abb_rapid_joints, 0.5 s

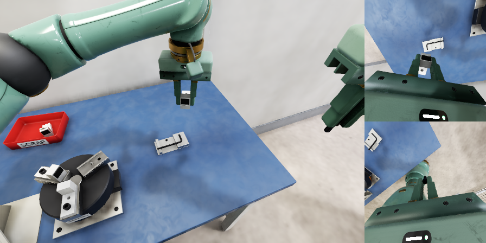R joints 149 57 -110 127 -91 115 -149, 325 -235 328, 0 0 -100, -4 -100 0, 11. L joints 101 8 -80 81 136 -125 -67, 487 -5 226, 0 0 -100, 7 100 0, 25. Torso joints 335. Base. Camera 147 -1 510, 68 1 -74, 1 -100 0
T_ROB_R: MoveAbsJ [149.4,56.6,-110.2,127.5,-91.3,114.8,-148.8], vmax, fine, tool0;
T_ROB_R: g_MoveTo 11.3;
T_ROB_L: MoveAbsJ [100.8,8.3,-80.3,80.7,136.2,-125.3,-67.0], vmax, fine, tool0;
T_ROB_L: g_MoveTo 24.8;
Set_torso [334.6];
Set_base [0.0,0.0,0.0];

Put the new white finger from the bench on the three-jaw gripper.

T_ROB_R: MoveAbsJ [149.4,56.6,-110.2,127.5,-91.3,114.8,-148.7], vmax, fine, tool0;
T_ROB_R: g_MoveTo 0.3;
T_ROB_L: g_MoveTo 0.4;
Set_base [-57.5,99.3,12.4];
